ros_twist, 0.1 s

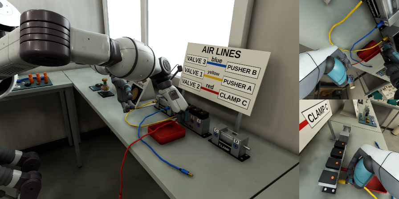R 795 -573 907, 31 19 -93, -13 -96 -24, 0, tips 24 49 134, 27 67 136, 9 56 78. L 610 -444 990, -19 -98 3, 1 3 100, 25, tips 21 -35 153, 30 -81 155, 6 -81 155. Camera 281 -1184 1320, 46 80 -37, 87 -50 0

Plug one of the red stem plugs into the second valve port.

right_twist: {linear: {x: 0.008, y: 0.001, z: -0.002}, angular: {x: 0.00, y: 0.00, z: 0.00}}
right_gripper: {position: 0.000}
right_thumb: {thumb_x: -0.001, thumb_y: 0.007, thumb_z: -0.011}
right_index: {index_x: 0.003, index_y: -0.007, index_z: -0.010}
right_middle: {middle_x: 0.000, middle_y: 0.000, middle_z: 0.000}
left_twist: {linear: {x: 0.000, y: -0.001, z: 0.000}, angular: {x: 0.00, y: 0.00, z: 0.00}}
left_gripper: {position: 0.025}
left_thumb: {thumb_x: 0.000, thumb_y: 0.000, thumb_z: 0.000}
left_index: {index_x: 0.000, index_y: 0.000, index_z: 0.000}
left_middle: {middle_x: 0.000, middle_y: 0.000, middle_z: 0.000}
